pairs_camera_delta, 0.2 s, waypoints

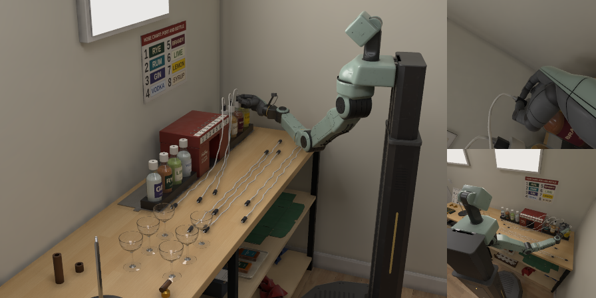R 67 -259 3167, -99 -12 -8, -3 -35 94, 1, tips 26 42 129, 25 69 131, 8 54 76, -14 52 67. Base. Camera 1125, 0 -93 -37

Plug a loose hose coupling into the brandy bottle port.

position x=-1 y=-2 z=+0 rotation rx=-0.5 ry=-0.1 rz=+0.0 grip=-1 thumb thumb_x=+0 thumb_y=+19 thumb_z=-11 index index_x=+3 index_y=-18 index_z=-11 middle middle_x=+0 middle_y=+0 middle_z=+0 ring ring_x=+0 ring_y=+0 ring_z=+0 | base forward=+0 left=+0 turn_left=+0.0
